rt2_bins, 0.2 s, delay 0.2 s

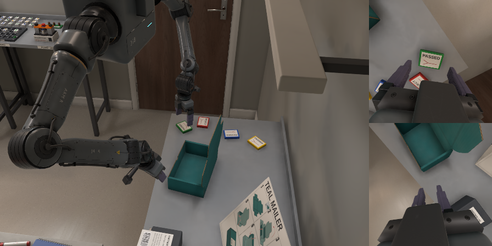R 217 -215 190, 14 40 -91, 95 -32 0, 32. L 146 277 68, 0 -1 -100, -78 63 -1, 94. Base. Camera 590 -1003 1169, -25 72 -64, 94 33 0

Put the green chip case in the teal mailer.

0 128 128 128 128 128 128 169 128 128 128 128 128 128 0 128 128 128
